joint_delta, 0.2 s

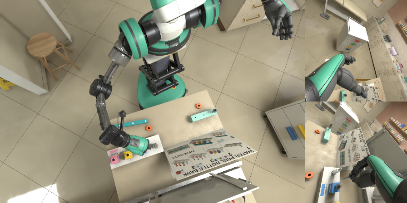R joints 39 56 0 92 84 -90 -43, 511 -386 277, 18 0 -98, 62 78 11, 4, tips 15 37 124, 24 54 125, 6 56 125, -10 43 58, -22 41 52. L joints 52 117 2 133 -84 75 -26, 384 315 545, 86 -39 -34, -22 -87 44, 96, tips 15 12 123, 21 -106 124, 4 -106 125, -13 -107 122, -28 -104 102. Torso joints 295. Base. Camera 543 -349 1110, -24 12 -96, 45 89 0

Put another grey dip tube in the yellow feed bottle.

R607511445353501428432496t500506498i499498499m500496499r500500500l501500501 L499500500500500500500500 B500500500
